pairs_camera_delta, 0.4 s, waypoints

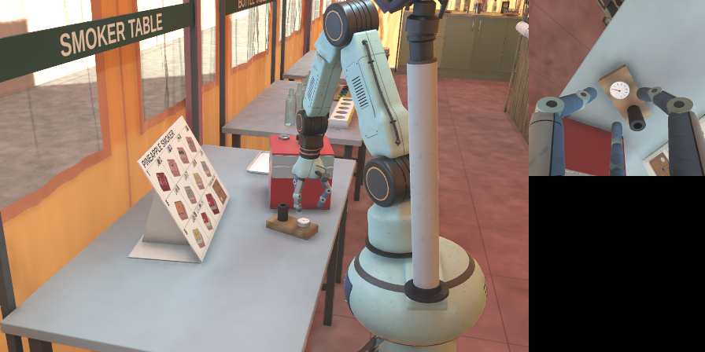R 126 80 1668, -3 93 38, -100 -5 4, 65, tips 0 -41 147, 35 21 147, -35 21 147. Base. Camera 785, 2 -93 -37

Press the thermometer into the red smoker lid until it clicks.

position x=-6 y=+30 z=+8 rotation rx=-0.5 ry=+0.1 rz=-0.2 grip=-12 thumb thumb_x=+0 thumb_y=+6 thumb_z=+0 index index_x=-6 index_y=-3 index_z=+0 middle middle_x=+6 middle_y=-4 middle_z=+0 | base forward=+0 left=+0 turn_left=+0.0
